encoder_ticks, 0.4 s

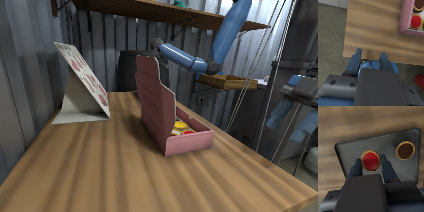R joints 36 9 104 5 -102 -25, 447 -457 900, 20 -4 -98, -17 -99 0, 46. L joints 2 -14 130 10 -92 -11, 422 190 925, 40 -16 -90, -21 -98 8, 45. Torso joints 718. Base. Camera 834 295 1068, -51 -80 -32, -85 52 7
2456,2146,3234,2107,886,1767,46,2073,1893,3522,2161,998,1927,45,718,0,0,2048

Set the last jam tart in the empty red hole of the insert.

2284,2137,3296,2074,842,1930,45,2073,1893,3522,2161,998,1927,45,718,0,0,2048
